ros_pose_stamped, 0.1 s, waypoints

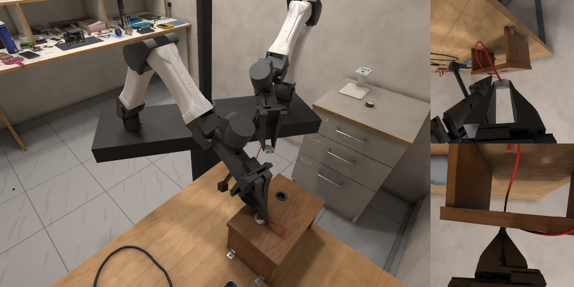R 561 23 137, 86 36 -36, -39 92 0, 0. L 360 109 162, 87 -11 -48, 12 99 -1, 25. Camera 842 -162 622, -74 17 -65, 22 98 1
right_pose: {position: {x: 0.5615, y: 0.0229, z: 0.1372}, orientation: {x: -0.163, y: 0.807, z: 0.112, w: 0.557}}
right_gripper: {position: 0.0000}
left_pose: {position: {x: 0.3599, y: 0.1093, z: 0.1617}, orientation: {x: 0.049, y: 0.858, z: -0.038, w: 0.510}}
left_gripper: {position: 0.0253}

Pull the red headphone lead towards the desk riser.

right_pose: {position: {x: 0.5596, y: 0.0222, z: 0.1349}, orientation: {x: -0.163, y: 0.808, z: 0.111, w: 0.555}}
left_pose: {position: {x: 0.3600, y: 0.1086, z: 0.1621}, orientation: {x: 0.050, y: 0.859, z: -0.039, w: 0.508}}
left_gripper: {position: 0.0237}
